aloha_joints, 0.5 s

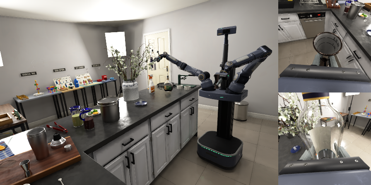R joints 97 49 124 35 112 -65 -30, 354 -823 1346, 85 -38 -37, -42 -91 -1, 73. L joints 35 24 59 111 91 -33 62, 564 139 1157, 77 -16 -61, -21 -98 -1, 23. Torso joints 579. Base. Camera 1900 667 1466, -63 -74 -25, -75 66 -8
[0.609, 0.418, 1.038, 1.934, 1.586, -0.573, 1.085, 0.21, 1.684, 0.849, 2.160, 0.608, 1.948, -1.143, -0.524, 0.67, 0.579, 0.000, 0.000, 0.000]

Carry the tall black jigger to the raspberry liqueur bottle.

[0.624, 0.414, 1.039, 1.936, 1.591, -0.560, 1.078, 0.00, 1.696, 0.844, 2.163, 0.628, 1.950, -1.140, -0.510, 0.58, 0.579, -0.004, -0.076, -0.001]
